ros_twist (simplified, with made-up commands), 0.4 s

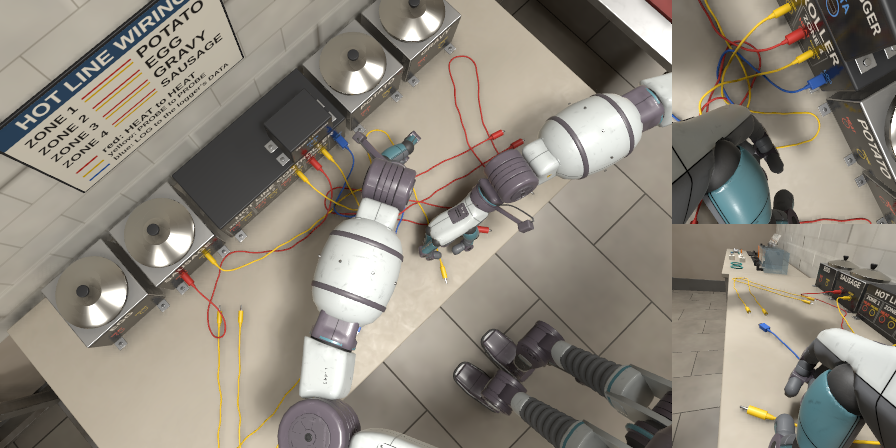R 483 -11 46, -30 27 -92, 56 82 6, 12, tips 24 35 133, 26 81 135, 9 54 93. L 711 -119 135, 8 -89 -45, -12 -45 88, 12, tips 24 -36 133, 26 -81 135, 8 -55 93. Base. Camera 558 253 1260, 13 -12 -98, -73 -68 -2

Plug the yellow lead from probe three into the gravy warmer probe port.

right_twist: {linear: {x: -0.012, y: 0.013, z: -0.017}, angular: {x: 0.00, y: 0.00, z: 0.00}}
right_gripper: {position: 0.012}
right_thumb: {thumb_x: 0.000, thumb_y: 0.000, thumb_z: 0.000}
right_index: {index_x: 0.000, index_y: 0.000, index_z: 0.000}
right_middle: {middle_x: 0.000, middle_y: 0.000, middle_z: 0.000}
left_twist: {linear: {x: 0.000, y: 0.000, z: 0.000}, angular: {x: 0.00, y: 0.00, z: 0.00}}
left_gripper: {position: 0.012}
left_thumb: {thumb_x: 0.000, thumb_y: 0.000, thumb_z: 0.000}
left_index: {index_x: 0.000, index_y: 0.000, index_z: 0.000}
left_middle: {middle_x: 0.000, middle_y: 0.000, middle_z: 0.000}
cmd_vel: {linear: {x: 0.000, y: 0.000}, angular: {z: 0.000}}
